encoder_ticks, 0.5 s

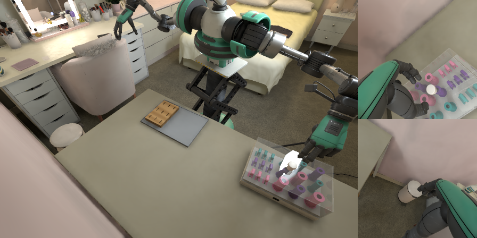R joints -4 63 48 129 74 -98 18, 383 -404 307, 0 0 -100, 100 0 0, 96, tips 15 -12 123, 21 106 124, 4 106 125, -13 107 122, -28 104 102. L joints 125 123 -98 98 85 -75 -12, 294 653 217, -5 -3 -100, -97 -24 6, 48, tips 15 -16 124, 24 -78 125, 6 -79 126, -10 -40 66, -21 -40 59. Torso joints 236. Base. Camera 823 643 719, -42 -54 -73, -78 63 -2
2004,2767,2594,3516,2891,933,2250,96,15,-12,123,21,106,124,4,106,125,-13,107,122,-28,104,102,3476,3450,935,3157,3014,1199,1911,48,15,-16,124,24,-78,125,6,-79,126,-10,-40,66,-21,-40,59,236,0,0,2048

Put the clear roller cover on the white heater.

2003,2766,2591,3516,2889,935,2250,96,15,-12,123,21,106,124,4,106,125,-13,107,122,-28,104,102,3482,3524,1029,3224,3027,1097,1896,48,15,-15,124,24,-79,125,6,-79,126,-10,-40,66,-21,-40,59,237,0,0,2048
